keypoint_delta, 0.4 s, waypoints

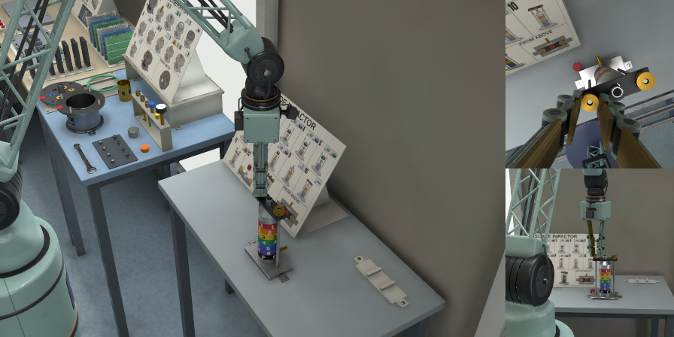R 18 964 1191, 0 100 0, 2 0 -100, 26. Camera 2047, 0 61 79, 100 0 0

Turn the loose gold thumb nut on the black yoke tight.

R500500500503500490497500510
